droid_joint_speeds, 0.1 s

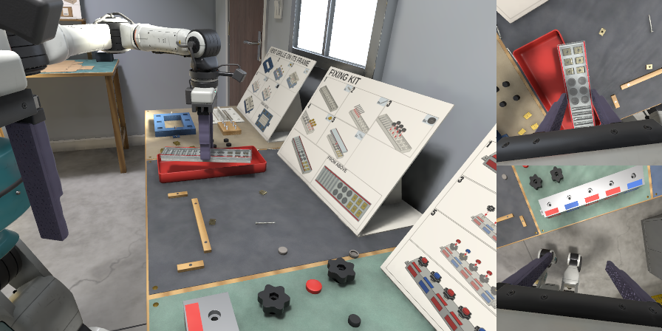R joints 112 43 -86 121 -67 97 -100, 342 -150 213, 0 0 -100, 0 -100 0, 128. L joints 97 91 -97 116 -90 90 34, 346 441 77, 0 0 -100, 16 -99 0, 57. Torso joints 292. Base. Camera 567 -304 412, -13 89 -44, 99 16 3

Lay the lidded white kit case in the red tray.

[0.00, 0.00, 0.00, 0.00, 0.00, 0.00, 0.00, 0.00, -0.09, 0.15, 0.01, -0.28, -0.07, -0.08, 0.34, 0.63, 0.000, 0.000, 0.000, 0.00]
